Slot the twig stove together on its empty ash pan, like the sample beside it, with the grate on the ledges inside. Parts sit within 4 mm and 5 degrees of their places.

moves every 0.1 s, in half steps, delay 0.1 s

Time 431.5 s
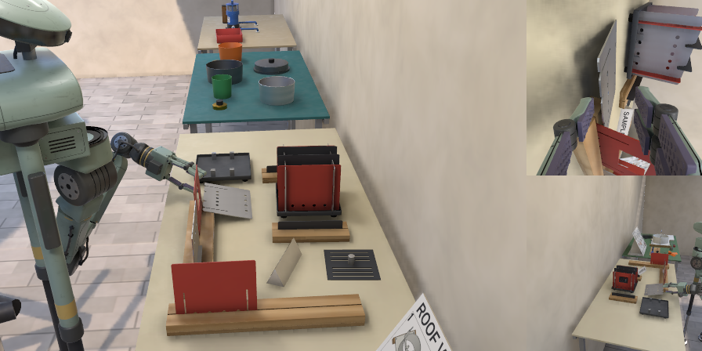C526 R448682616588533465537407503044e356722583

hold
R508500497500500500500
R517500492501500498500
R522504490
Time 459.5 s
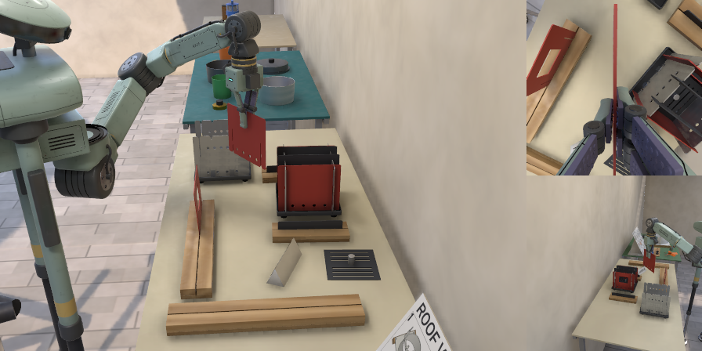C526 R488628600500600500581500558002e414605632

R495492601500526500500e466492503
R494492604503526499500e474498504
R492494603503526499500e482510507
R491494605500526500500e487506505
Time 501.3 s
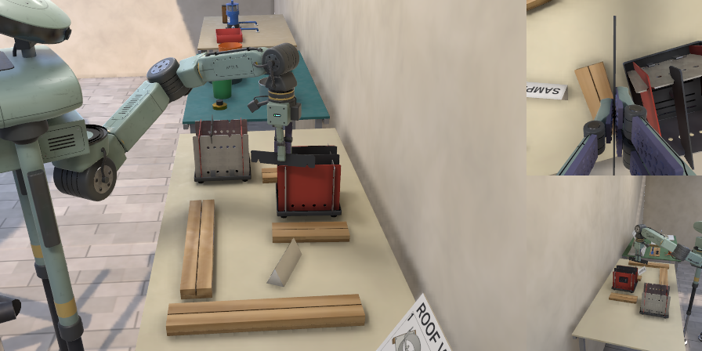C526 R510644582501600500531500595002e435607623

R448502580501536503500e439524539
R449504580499536502500e438526536
R452502584500536500500e438522532
R457502584502536501500e432500520
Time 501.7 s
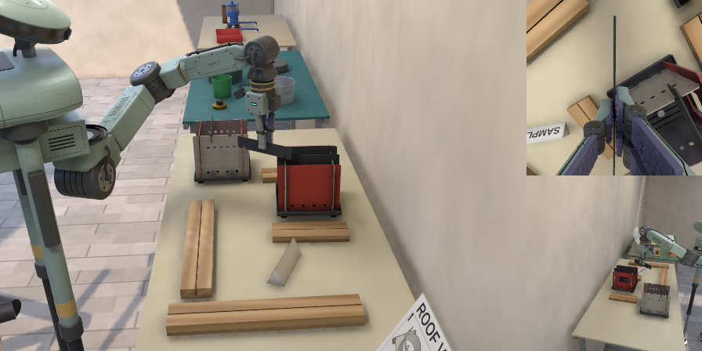C526 R498643599500600499556500583002e421612632

R455502587502536501500e434496515
R458502586500536500500e436496511
R462502586500536500500e442494507
R464502587502536501500e453504508
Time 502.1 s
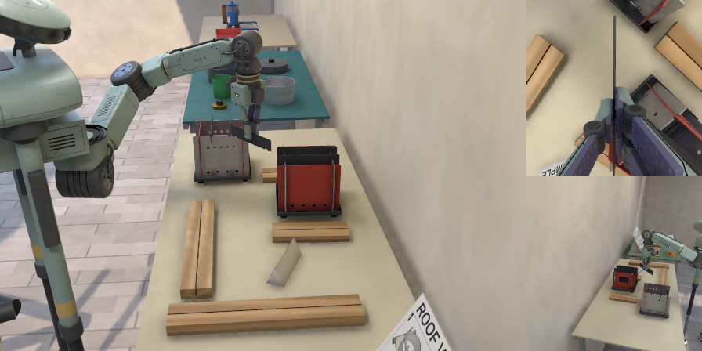C526 R489644618501600500576500565002e407612636

R463502589502536501500e456502505
R466502588502536501500e459492499
R466500588500536500500e464502502
R465500590500536500500e473514506
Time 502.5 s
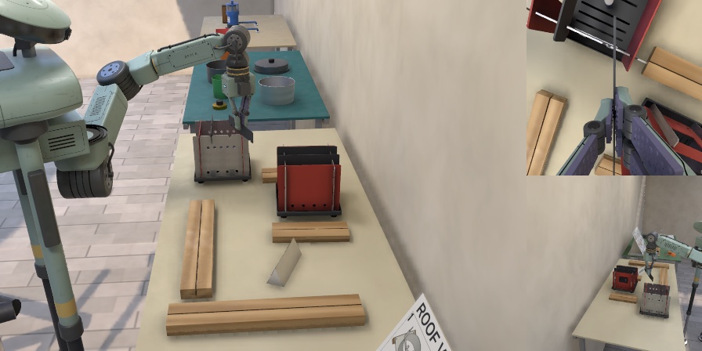C526 R481644638500600500591500541002e396612637

R468504589502536501500e481512505
R471506586502534501500e479496497
R474506580502532501500e485490495
R480508561503524499500e491500500
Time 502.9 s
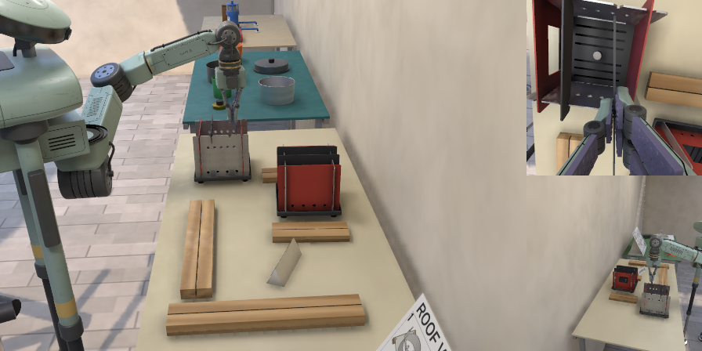C526 R474645657500600499599500517002e391614638

R488512538503516499500e494510504
R495508517500508500500e497506501
R498502505
hold
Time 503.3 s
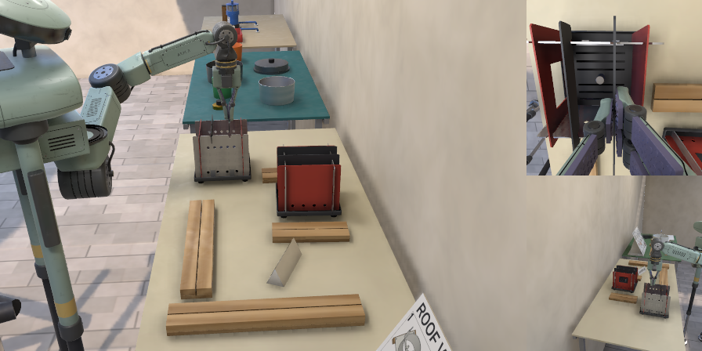C526 R472647665500600500600500506002e390614638

hold
R503506499
R502514501503500499500
R502518501
R500520500
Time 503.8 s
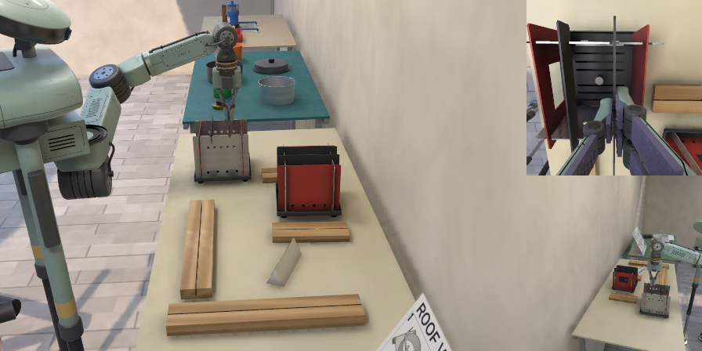C526 R472649665500600501600500506002e390615638

R500522500
R500524500
R500520500
R500514500
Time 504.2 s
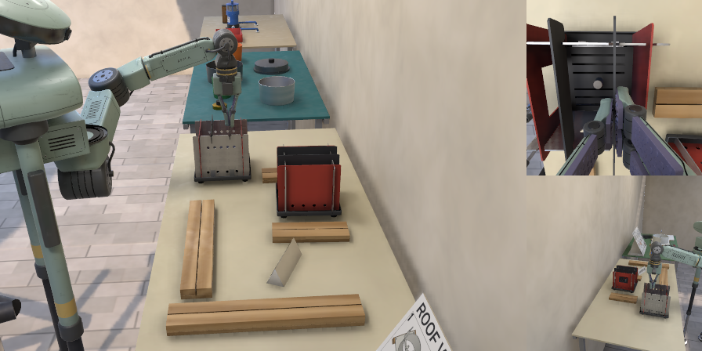C526 R472653665500600501600499506002e389618639

R500508500
hold
hold
R500500500500502500510
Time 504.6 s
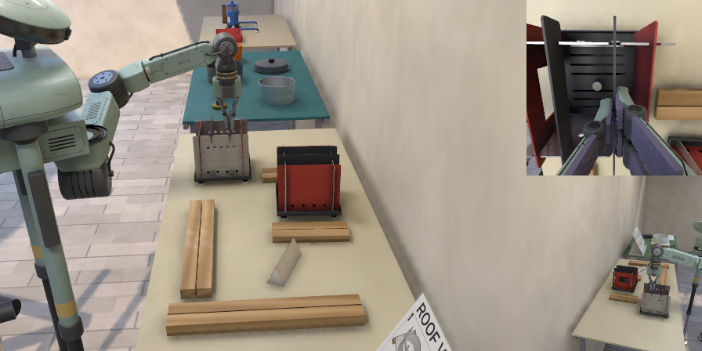C526 R472655665501600501600499506002e388619639

R500500500500502500508
R501500498500500500500
hold
R500500500
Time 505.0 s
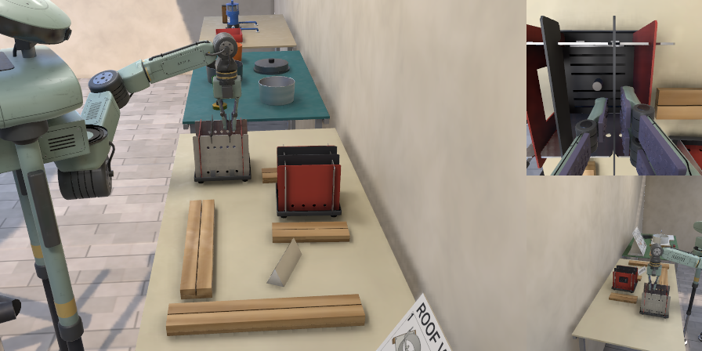C526 R472655665501600500600499506014e388619639

hold
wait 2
R500490500500500500516
R500476500e504482495
R500454500e506472492
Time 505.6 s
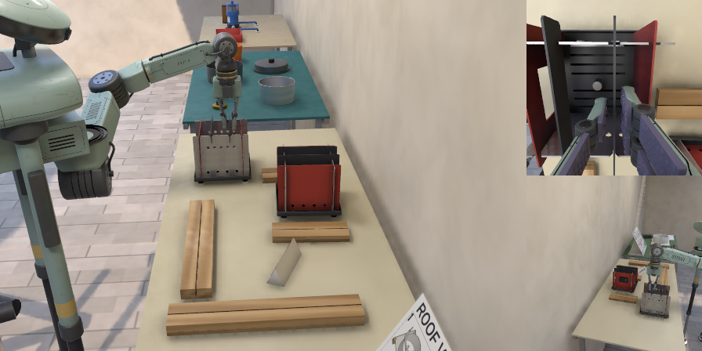C526 R472655665501600500600499506014e389619639

R500438500e511468490
R500428500e518464488
R501430498e519464486
R500448500
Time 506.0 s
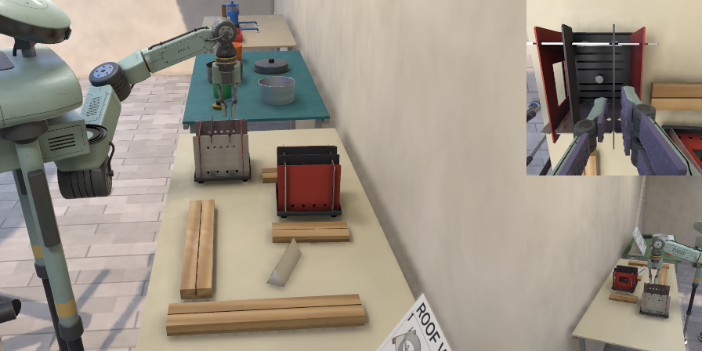C526 R472642665501600500600499506017e391612637

R500470500
R500486500
R500496500
hold
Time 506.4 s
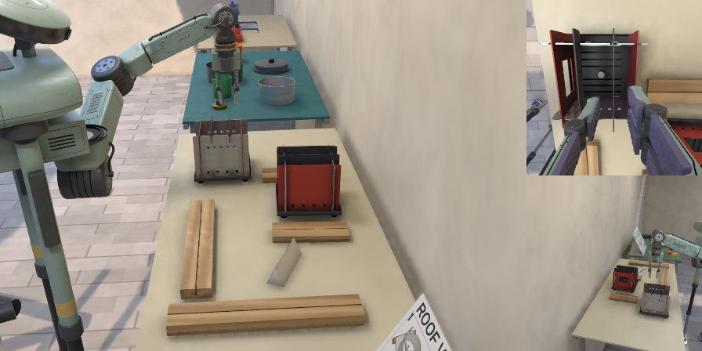C526 R472634665501600500600499506030e393608636

hold
hold
hold
hold
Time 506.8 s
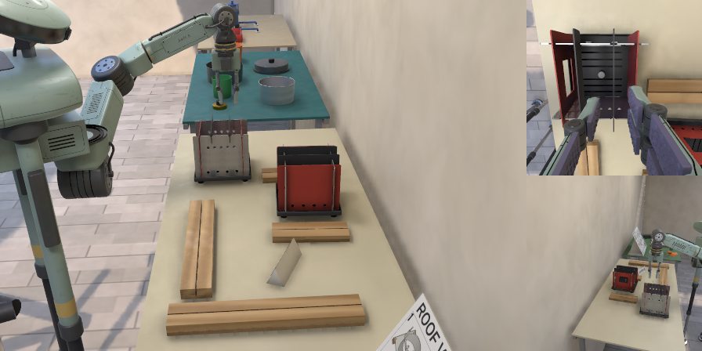C526 R472634665501600500600499506030e394608636

hold
hold
hold
hold
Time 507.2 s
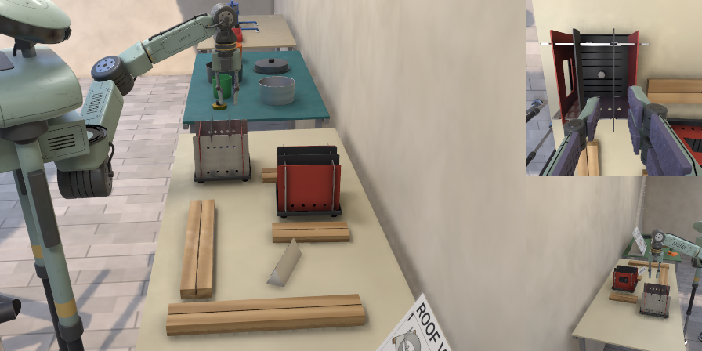C526 R472634665501600500600499506030e393608636

done
